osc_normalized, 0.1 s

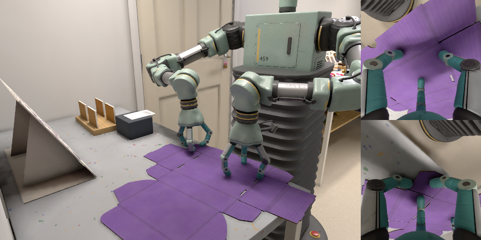R 444 -126 2, 1 14 -99, 1 99 14, 40, tips 0 -28 132, 24 14 133, -24 14 132. L 489 93 17, 0 -1 -100, 2 100 -1, 84, tips 0 50 147, 44 -24 146, -43 -24 146. Base. Camera 1122 419 416, -70 -63 -33, -66 75 -3

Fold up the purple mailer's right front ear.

[-0.002, 0.011, 0.004, 0.000, 0.000, 0.000, 0.44, 0.000, 0.000, 0.000, 0.000, 0.000, 0.000, 0.000, 0.000, 0.000, 0.000, 0.000, 0.000, 0.000, 0.000, 0.000, -0.20, 0.000, 0.000, 0.000, -0.005, -0.006, 0.000, 0.000, 0.000, 0.000, 0.000, 0.000, 0.000]
